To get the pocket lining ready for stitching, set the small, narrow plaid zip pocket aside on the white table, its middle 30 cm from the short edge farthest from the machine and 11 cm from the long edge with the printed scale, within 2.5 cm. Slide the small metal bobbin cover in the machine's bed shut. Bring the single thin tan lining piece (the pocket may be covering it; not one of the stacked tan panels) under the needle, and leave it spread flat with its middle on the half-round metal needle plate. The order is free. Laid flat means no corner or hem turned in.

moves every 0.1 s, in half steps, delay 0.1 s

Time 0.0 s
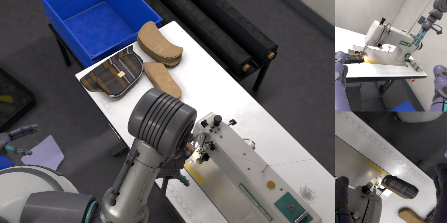C560 R507713323500600500401500515083t500450596i508549597m492549597e503616314 L418705348599507512514458410083t500550596i508451597m492451597e341661330

hold
R500500500500502500500
R501500506500508500500
R504502515503516500500
R506506525504528501500
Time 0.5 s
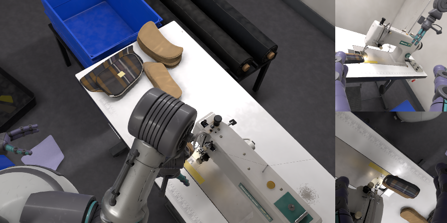C560 R507714325500600501402500521083t500450596i508549597m492549597e503616315 L418705348599507512514458410083t500550596i508451597m492451597e341661330

R506508532504542501500
R507508540506554502500
R507510550509564504500
R504510561511572508500e504518521
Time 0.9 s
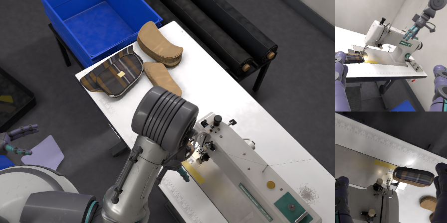C560 R508716333499600505417496555083t500450596i508549597m492549597e505619318 L418705348599507512514458410083t500550596i508451597m492451597e341661330

R501510568512578511500e500520523
R499510574512584517500e503524522
R495510579515590524500e507526520
R493508582515592526500
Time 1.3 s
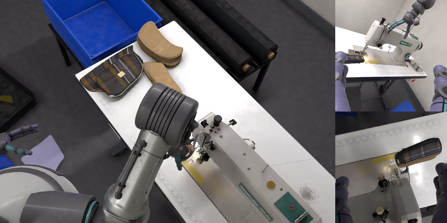C560 R508718349494598516465483592083t500450596i508549597m492549597e505624323 L418705348599507512514458410083t500550596i508451597m492451597e341661330

R491504586517594530500
R491500588516592535500e511528518
R493498585517588538500e507528518
R493494582517582540500e506526515
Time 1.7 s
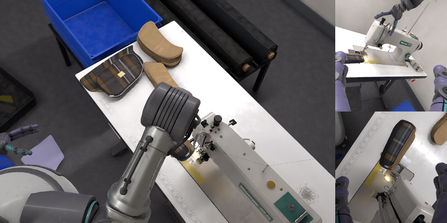C560 R506718368487593534535472589083t500450596i508549597m492549597e507630327 L418705348599507512514458410083t500550596i508451597m492451597e341661330

R495492576517576540500e508526513
R498490569515568539500e509524512
R501488558514558535500e508520509
R504488548512548531500e508516506
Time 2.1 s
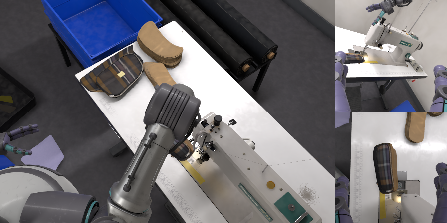C560 R506716383484584552580481557083t500450596i508549597m492549597e508635330 L418705348599507512514458411083t500550596i508451597m492451597e341661330

R504490538509538524500e505514504
R502492527507526518500e503510502
R501494516504514511500
hold
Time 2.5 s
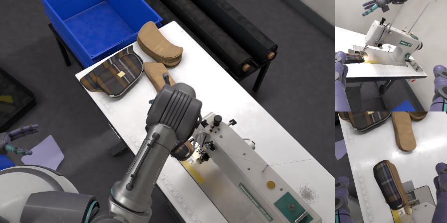C560 R506715390483579559592491538083t500450596i508549597m492549597e509637330 L418705348599507512514458410083t500550596i508451597m492451597e341661330

hold
hold
R501502498
R501508498e499508502 L500508500e500508500
R500518500e497518500 L500518500e500518500
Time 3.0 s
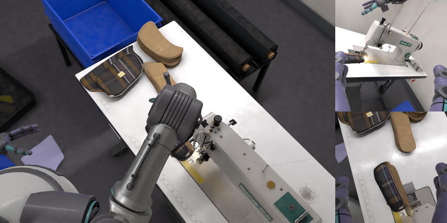C560 R506715389483579559592491538083t500450596i508549597m492549597e509638330 L418706348599507512514458411083t500550596i508451597m492451597e341661330

R500526500e498526499 L500526500e500526500
R500534500e500534500 L501532498e498534499
R500542500e502540501 L501540498e500540500
R498550499e506548502 L500550500e504546505
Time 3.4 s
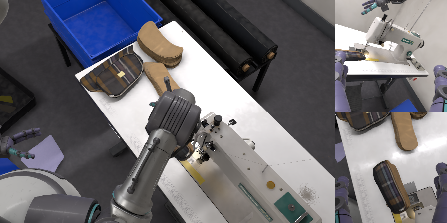C560 R506723390483579559592491538083t500450596i508549597m492549597e509645331 L418713348599507512514458411083t500550596i508451597m492451597e341668330

R500546500e506546499 L500548500e504544505
R500540500e501542498 L500542500e502542501
R501542498e500542500 L500542500e500542500
R500540497e500540500 L500540500e500540500
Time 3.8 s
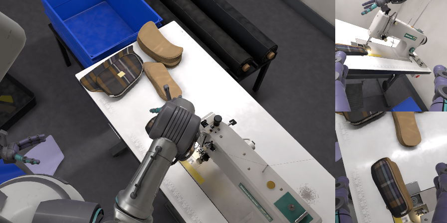C560 R506733389483579559592491538083t500450596i508549597m492549597e509655331 L418723348599507512514458410083t500550596i508451597m492451597e341678331

R500538500e500540500 L500540500e500540500
R500540500e500542500 L500542497e500542500
R500540500e500542500 L498540499e498542499
R500542500e500542500 L500540500e500542500
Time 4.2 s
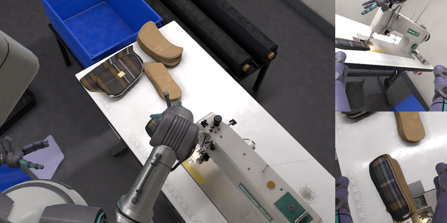C560 R506742390483579559592491538083t500450596i508549597m492549597e509664331 L418732347599507512514458411083t500550596i508451597m492451597e341687331

R500540500e500542500 L500540500e500540500
R500542500e500542500 L500542500e500542500
R500542500e500542500 L500540500e500542500
R500540500e500540500 L500540500e500540500
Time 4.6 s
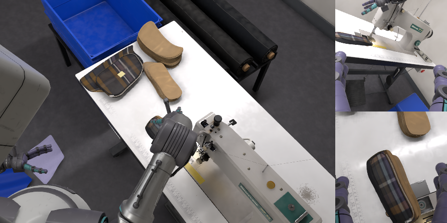C560 R506751390483579559592491538083t500450596i508549597m492549597e509673331 L418741348599507512514458410083t500550596i508451597m492451597e341696331

R498538499e500538500 L501538498e500540500
R500536497e500536500 L501536498e500538500
R501536498e500536500 L500536500e500538500
R500536500e500538500 L500536500e500536500
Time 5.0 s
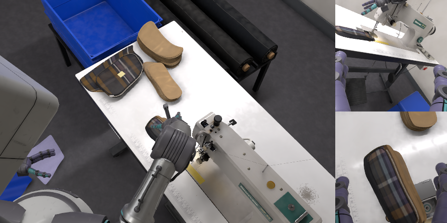C560 R506759389483579559592491538083t500450596i508549597m492549597e509681331 L418749348599507512514458410083t500550596i508451597m492451597e341704331

R500538500e500540500 L500540500e500540500
R500540500e500540500 L500540500e500542500
R500536500e500538500 L500536500e498538499
R500536500e498536499 L498536499e498536499
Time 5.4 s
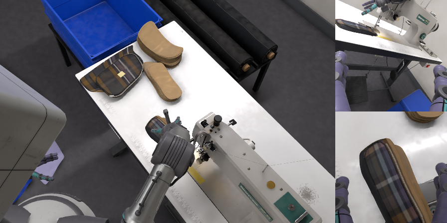C560 R506767390483579559592491538083t500450596i508549597m492549597e509689331 L418757348599507512514458410083t500550596i508451597m492451597e341712331

R500540500e500540500 L498542499e500540500
R500540500e500540500 L500540500e502540501
R500538500e500540500 L500538500e500538500
R501538498e500540500 L501538498e500540500
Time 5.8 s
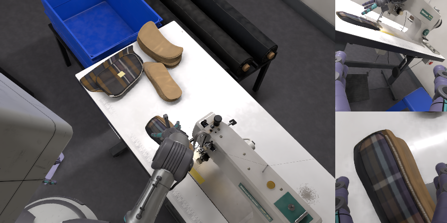C560 R506775390483579559592491538083t500450596i508549597m492549597e509697331 L418766348599507512514458411083t500550596i508451597m492451597e341720331

R498536499e498538499 L501536498e498540499
R500530500e494532498 L500528500e495536494
R500520500e494522498 L500520500e495526494
R500510500 L500510500
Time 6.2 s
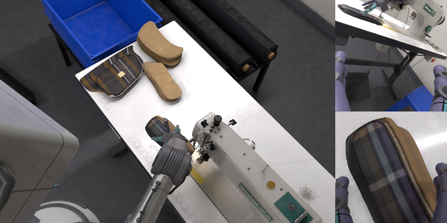C560 R506782390483579559592491538083t500450596i508549597m492549597e508704330 L418772348599507512514458411083t500550596i508451597m492451597e341728330

L500504500
hold
hold
hold
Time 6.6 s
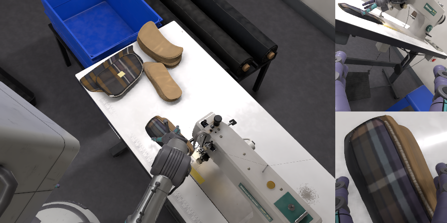C560 R506782390483579559592491538083t500450596i508549597m492549597e508705330 L418773348599507512514458411083t500550596i508451597m492451597e341728330

R501502498
R501506498
R501510498500502500500
R501512498
R501510498
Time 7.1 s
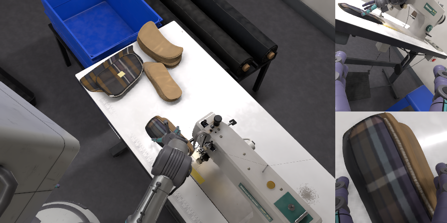C560 R507784389484579559592491537083t500450596i508549597m492549597e510706331 L418773348599507512514458411083t500550596i508451597m492451597e341728330

R501510498
R501510498
R500510500
R500510500
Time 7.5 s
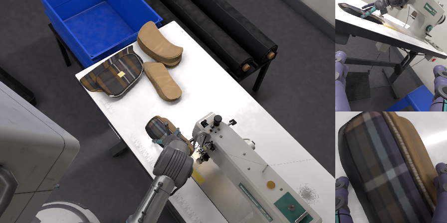C560 R507786389484579559592491537083t500450596i508549597m492549597e510708331 L418773348599507512514458410083t500550596i508451597m492451597e341728330

R500512500
R500500500
hold
hold
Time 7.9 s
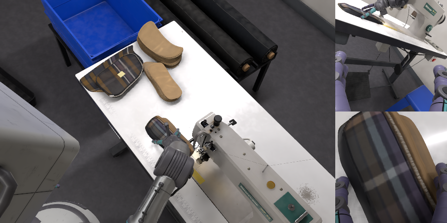C560 R507786389483579559593492537083t500450596i508549597m492549597e510708331 L418773348599507512514458411083t500550596i508451597m492451597e341728330

hold
hold
hold
R502498501
R502496501
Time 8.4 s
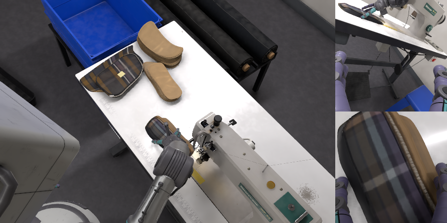C560 R507786389484579559592491537083t500450596i508549597m492549597e510708331 L418773348599507512514458410083t500550596i508451597m492451597e341728330

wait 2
R500498500
hold
Rt500504500i500496500m500496500
Rt500506501i500492502m500491502
Rt500507501i500490502m500490502
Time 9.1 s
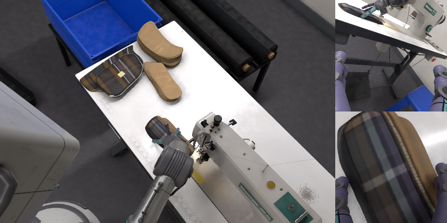C560 R507786389484579559592491537081t500453596i508546597m492546597e510707331 L418773348599507512514458410083t500550596i508451597m492451597e341728330

Rt500508501i500490501m500489501
Rt500508501i500491500m500491500
Rt500508500i500492499m500491499
Rt500508500i500493499m500491499
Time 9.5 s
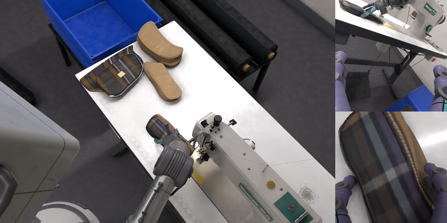C560 R507786389484579559592491537065t500460597i508535598m492537598e510707331 L418773348599507512514458410083t500550596i508451597m492451597e341728330

Rt500508499i500494498
Rt500508499i500496499m500495499
hold
hold
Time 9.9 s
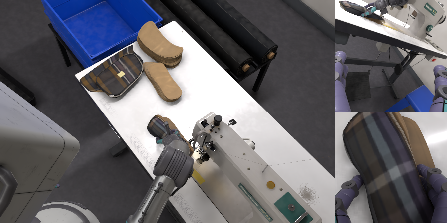C560 R507786389484579559592491537050t500468596i508529597m492530597e510707331 L418773348599507512514458410083t500550596i508451597m492451597e341728330

hold
hold
R496488502
R490476503
